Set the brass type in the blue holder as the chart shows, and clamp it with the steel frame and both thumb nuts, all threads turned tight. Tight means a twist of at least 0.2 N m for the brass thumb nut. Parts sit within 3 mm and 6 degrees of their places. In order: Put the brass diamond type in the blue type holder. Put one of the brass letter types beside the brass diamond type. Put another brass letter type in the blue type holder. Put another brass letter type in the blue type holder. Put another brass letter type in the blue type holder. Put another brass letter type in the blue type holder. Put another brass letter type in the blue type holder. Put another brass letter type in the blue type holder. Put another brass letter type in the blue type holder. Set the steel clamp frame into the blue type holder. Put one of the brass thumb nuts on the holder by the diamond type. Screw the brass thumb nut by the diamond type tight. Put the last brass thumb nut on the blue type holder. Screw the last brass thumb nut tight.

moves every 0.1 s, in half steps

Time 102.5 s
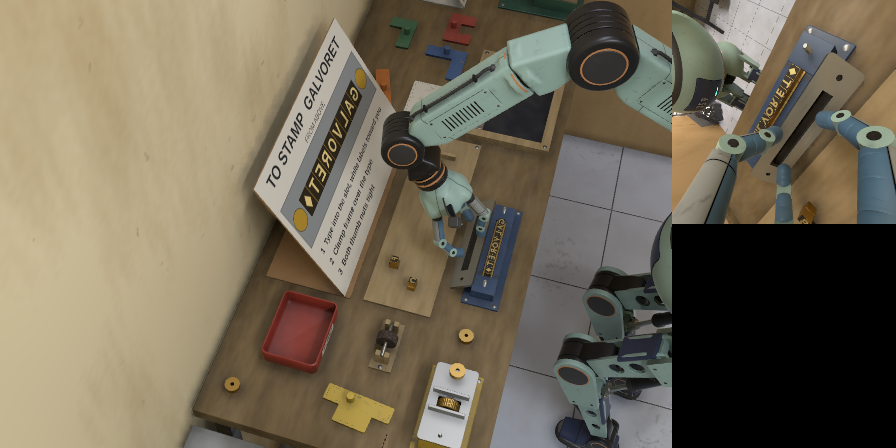C554 R553840491553583483421556525053t500490647i540523647m459523647e591738503

R507508500
R509508499
R509508499499500498500
R506510498
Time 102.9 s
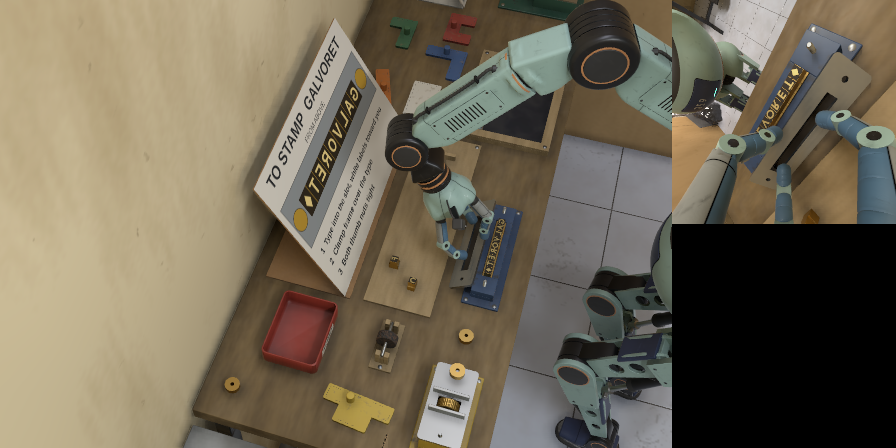C554 R555842491553583483421556525053t500490647i540523647m459523647e591738504

R506510498
R506510498
R506508498
R506508498
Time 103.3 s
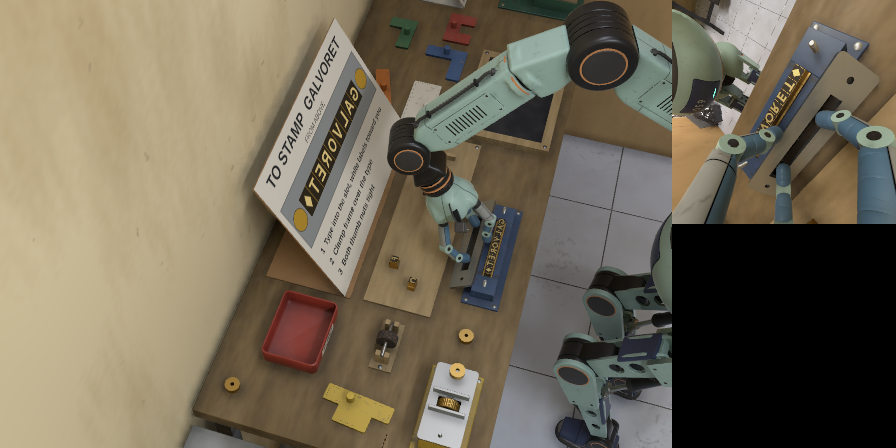C554 R556844490554583482421556525052t500490647i540523647m459523647e591738504

R506508498m500502500
R502504499
Ri501501500m500504500
Rm500505500
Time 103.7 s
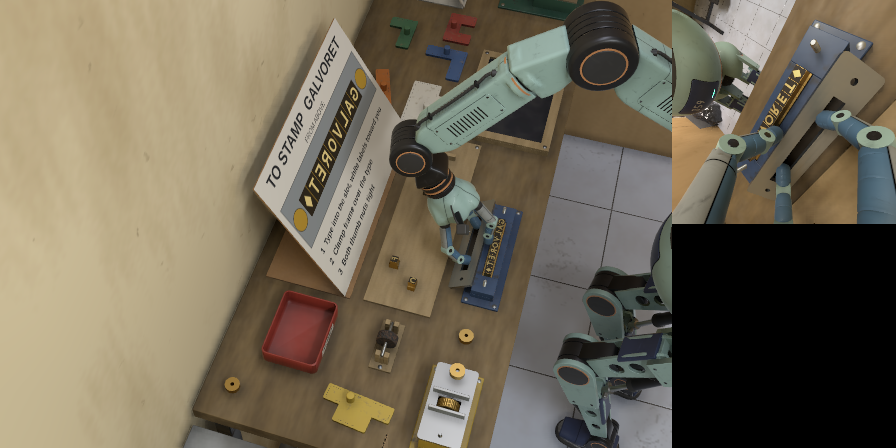C554 R557845490553583482421556525052t500490647i540523647m459522647e591738503

Ri502502500
R502502499m500506500
R503504498500500503500
Ri502500500
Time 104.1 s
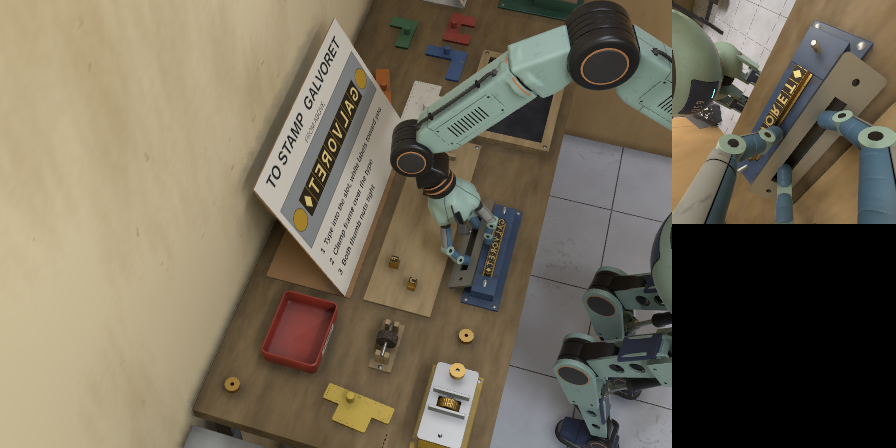C554 R557845490553583483421556525054t500490647i541524647m460524646e591737503

R502504499
hold
hold
Rt500506498i491494501m509494501
Rt500509497m508494502
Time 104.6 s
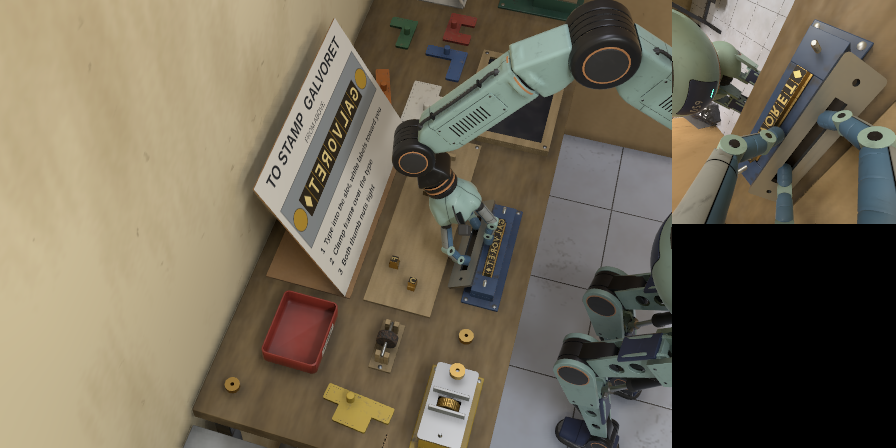C554 R557845490552583483420555525049t500493646i539524647m462523647e592737503

Rt500506498i492495501m507495501
Ri498496500m503496500
Rt500504497i501496500m502496500
R502502499500500500500i502496500m501496501
Rt500504496i503496500
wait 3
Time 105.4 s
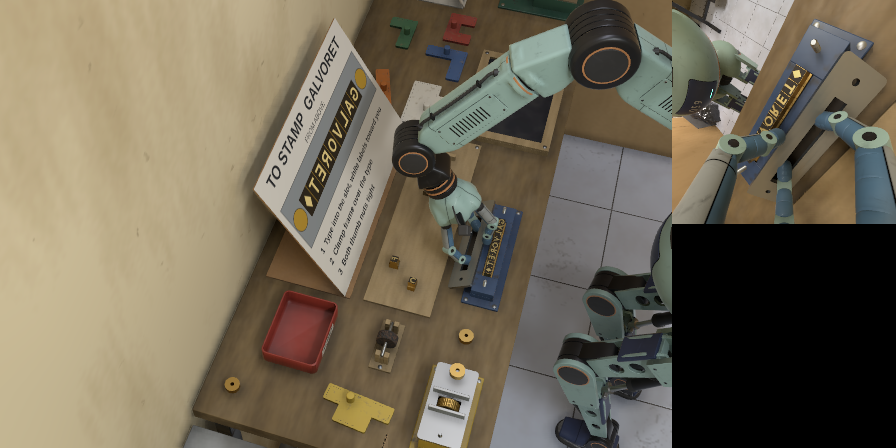C554 R557845490552584483420555525047t500493645i538523648m463522649e592737503

R502500499499500498500
R503498500498500497500
R503498508496500495500
R506498515498500494500
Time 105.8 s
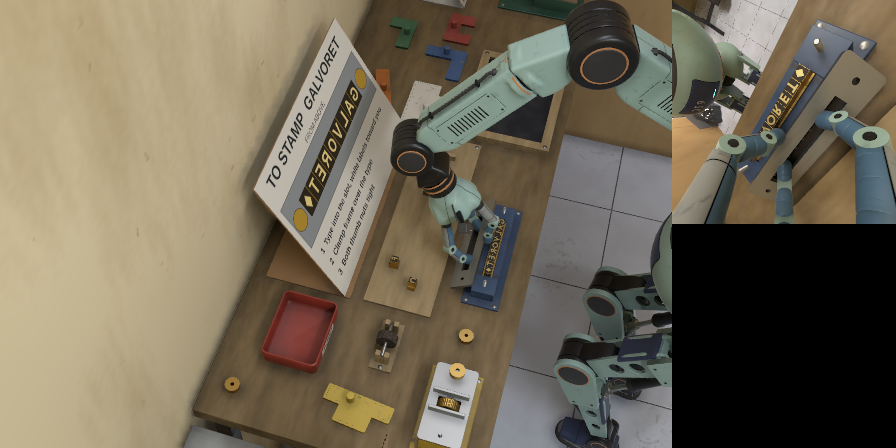C554 R558845490554582482421557524047t500493645i539523648m464522649e591738504

R509498526
R512500533
R514500539
R513500542
